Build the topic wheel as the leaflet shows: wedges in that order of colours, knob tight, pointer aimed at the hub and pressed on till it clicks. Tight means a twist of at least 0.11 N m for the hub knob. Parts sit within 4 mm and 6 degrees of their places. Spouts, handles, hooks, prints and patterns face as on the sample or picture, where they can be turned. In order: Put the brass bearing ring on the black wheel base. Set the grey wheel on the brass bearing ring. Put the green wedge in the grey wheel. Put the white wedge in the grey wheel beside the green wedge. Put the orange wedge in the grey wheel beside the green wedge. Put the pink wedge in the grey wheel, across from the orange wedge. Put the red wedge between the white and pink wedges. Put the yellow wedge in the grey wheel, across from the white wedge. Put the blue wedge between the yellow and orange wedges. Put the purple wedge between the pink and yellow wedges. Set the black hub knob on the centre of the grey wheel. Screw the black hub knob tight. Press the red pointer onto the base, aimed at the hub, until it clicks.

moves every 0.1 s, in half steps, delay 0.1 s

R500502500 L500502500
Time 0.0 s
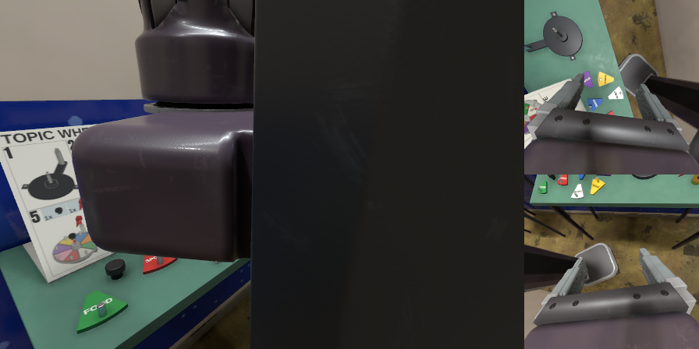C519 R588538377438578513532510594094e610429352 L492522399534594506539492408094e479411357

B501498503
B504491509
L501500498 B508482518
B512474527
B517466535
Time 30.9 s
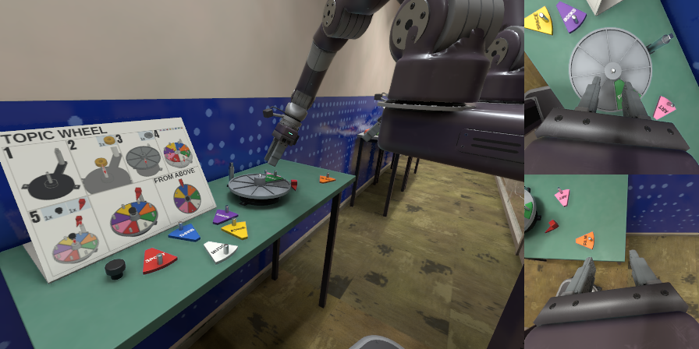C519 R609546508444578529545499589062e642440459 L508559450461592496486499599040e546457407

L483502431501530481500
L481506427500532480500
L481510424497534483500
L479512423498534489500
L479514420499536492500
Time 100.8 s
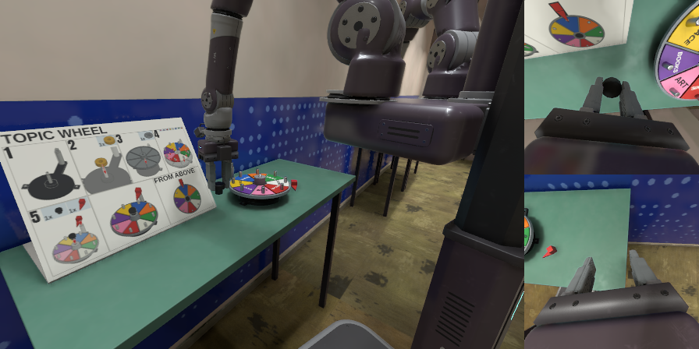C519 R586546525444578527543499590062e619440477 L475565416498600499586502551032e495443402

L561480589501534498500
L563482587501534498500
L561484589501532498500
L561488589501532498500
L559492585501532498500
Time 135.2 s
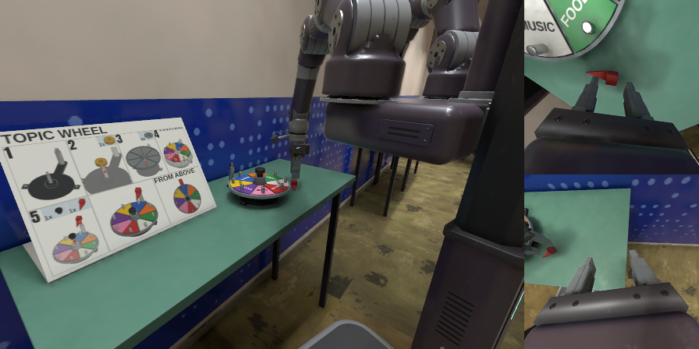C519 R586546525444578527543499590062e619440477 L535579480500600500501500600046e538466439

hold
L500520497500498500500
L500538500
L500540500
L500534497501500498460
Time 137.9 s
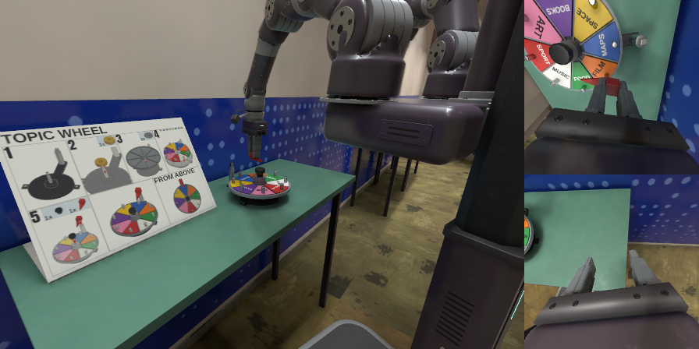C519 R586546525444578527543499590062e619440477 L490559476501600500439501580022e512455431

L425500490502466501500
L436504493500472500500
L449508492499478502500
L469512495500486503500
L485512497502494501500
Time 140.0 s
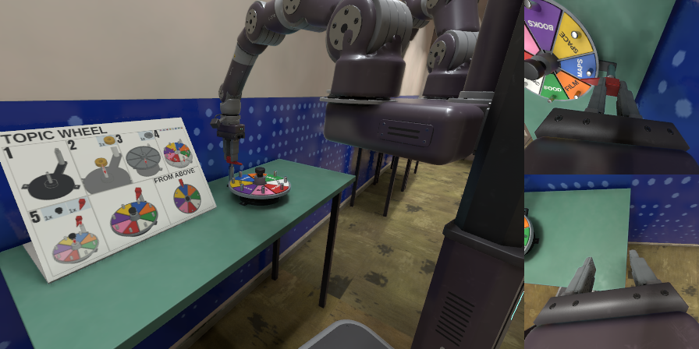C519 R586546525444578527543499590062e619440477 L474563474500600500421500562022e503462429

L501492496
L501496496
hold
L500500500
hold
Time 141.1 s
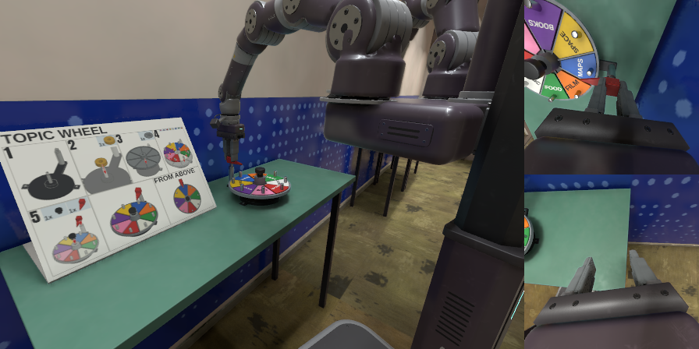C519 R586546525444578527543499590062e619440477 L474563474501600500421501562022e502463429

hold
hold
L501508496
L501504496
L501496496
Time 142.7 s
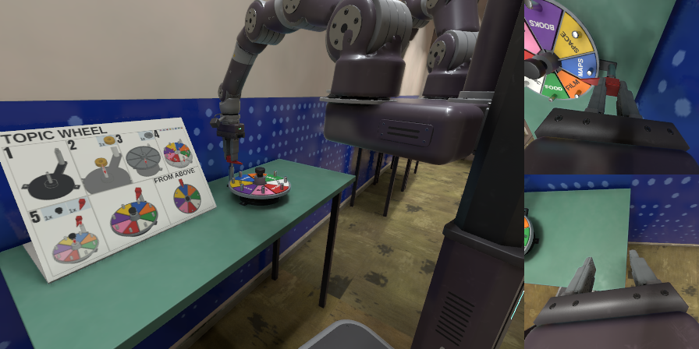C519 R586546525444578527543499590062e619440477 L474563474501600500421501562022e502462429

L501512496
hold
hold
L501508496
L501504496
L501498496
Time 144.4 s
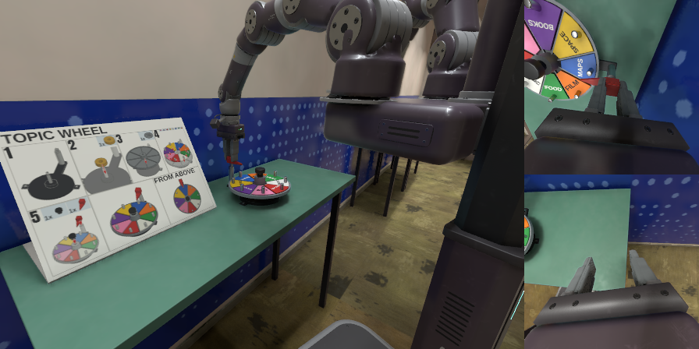C519 R586546525444578527543499590062e619440477 L474563474501600500421501562022e502463429

hold
L500506497
L500500497
L500494497
L501490498
L501492498
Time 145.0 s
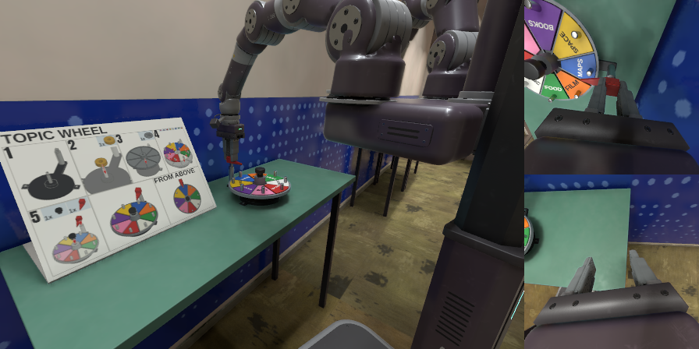C519 R585546525444578527543499590062e619440477 L474563474501600500421500562022e502462429

L501496498
hold
hold
L501504498
L502510497
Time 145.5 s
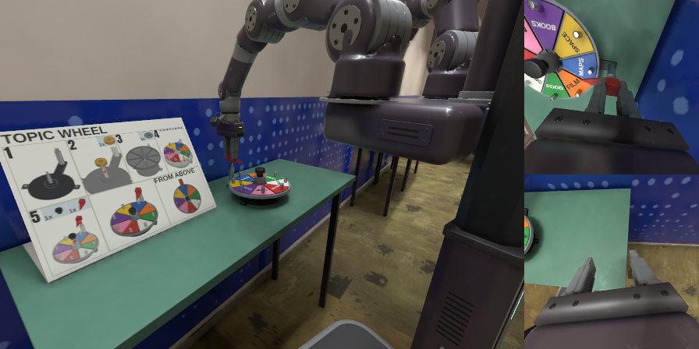C519 R586546525444578527543499590062e619440477 L474561474501600500421501562022e503461428

L500514497
L500514497
L501510498
hold
hold
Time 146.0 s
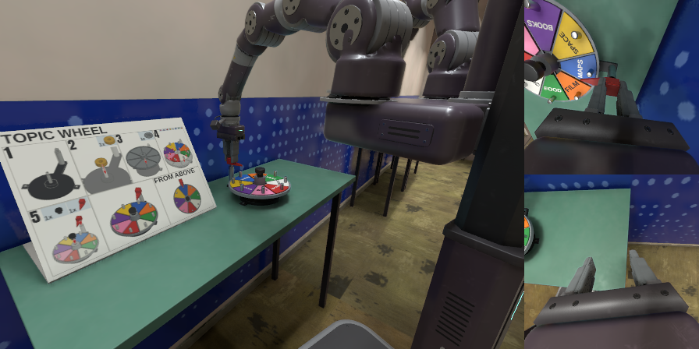C519 R586546525444578527543499590062e619440477 L474564474501600500421501562022e502463429

hold
L500506497
L500512497
L501518498
L500518500
L501518498
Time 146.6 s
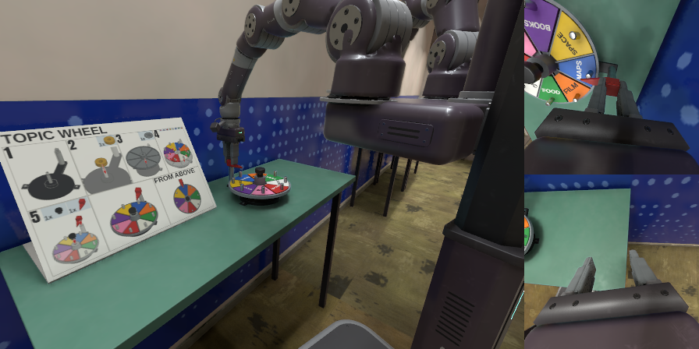C519 R586546525444578527543499590062e619440477 L474567474501600500421501562022e502465429

L500522500
L500528500
L500532500
L500534500
hold
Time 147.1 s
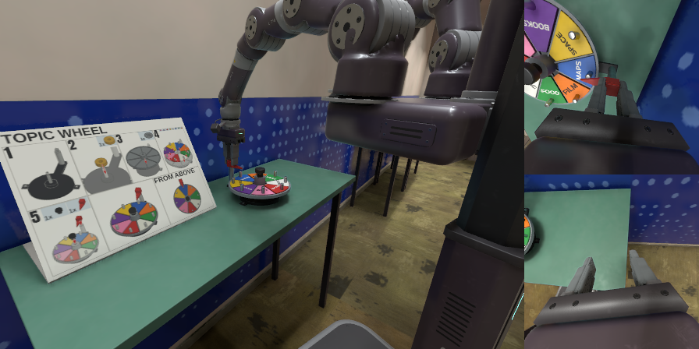C519 R586545524444578528543499590062e619440477 L474567473501600500421500562022e502466429

L500536500
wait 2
L500526500
L500518500
L500510500
L500502500
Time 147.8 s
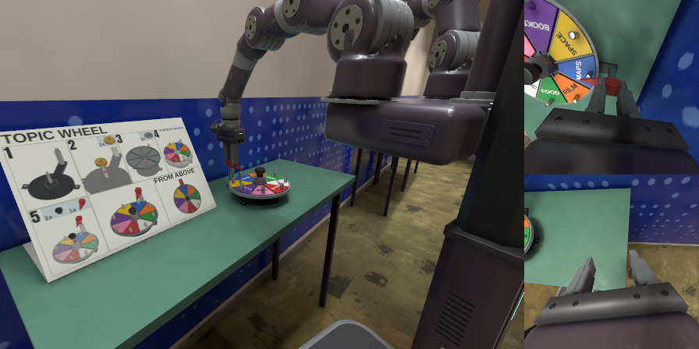C519 R586546525444578527543499590062e619440477 L474567473501600500421500562022e502465429

L500498500
L500496500
hold
hold
L500494500500500500523
hold
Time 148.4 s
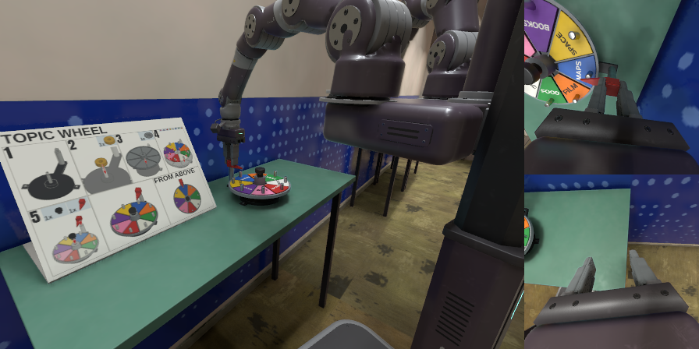C519 R586546525444578527543499590062e619440477 L474567473501600500421500562022e502465429

hold
hold
L501498496
L500486490
L498470476
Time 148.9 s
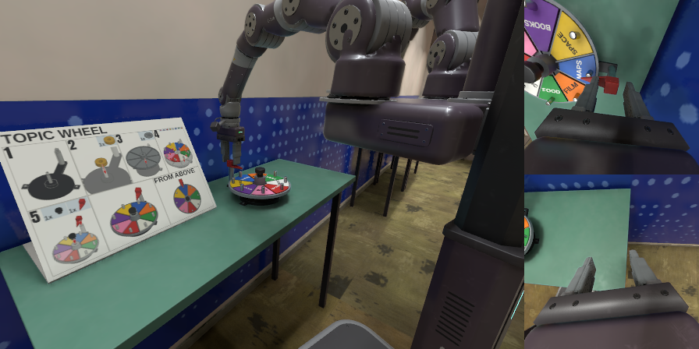C519 R586546525444578527543499590062e619440477 L474564473501600500421500562045e502463428

L496454455
L494444436
L492438425
L492436420
L492438420
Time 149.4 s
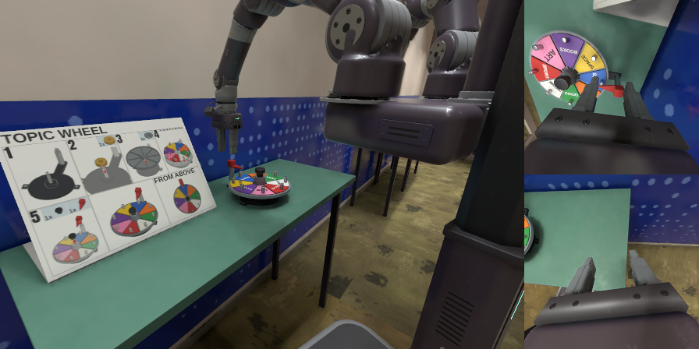C519 R586546525444578527543499590062e619440477 L472549457500600501421499562045e502443418

L492446425
L493456438
L496468455
L498480469
L499490482
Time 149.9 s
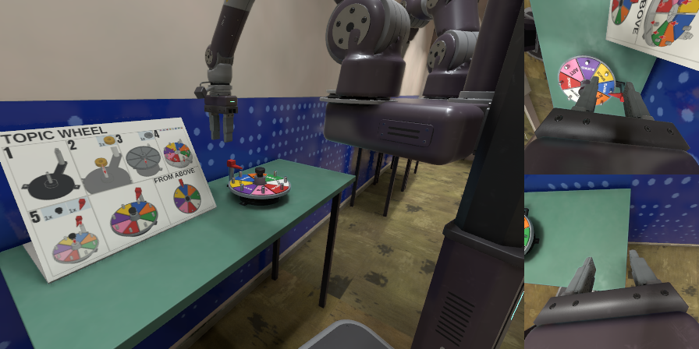C519 R586546525444578527543499590062e619440477 L470538442500600501421500562045e503431407

hold
hold
hold
hold
hold
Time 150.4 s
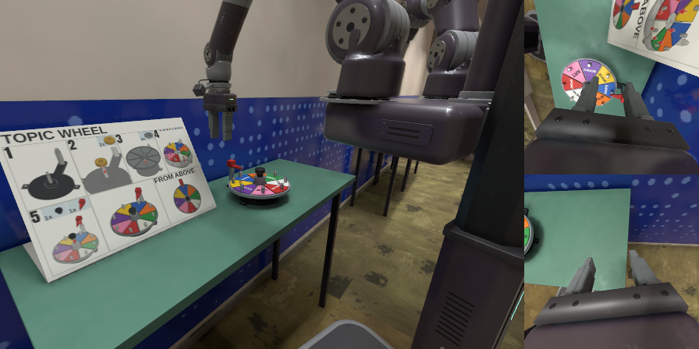C519 R586546525444578527543499590062e619440477 L470537441501600500421500562045e503431407

hold
hold
hold
hold
hold
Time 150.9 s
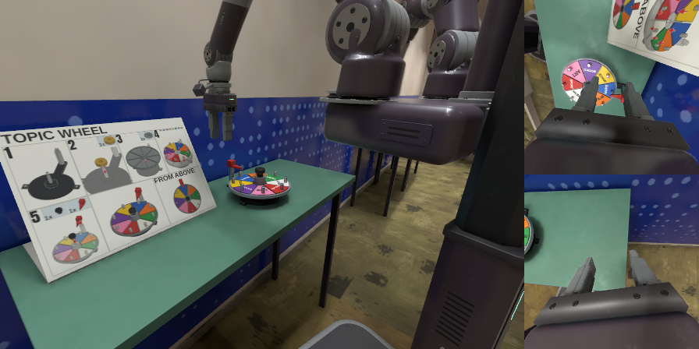C519 R586546525444578527543499590062e619440477 L470537441501600500421500562045e503431407

done
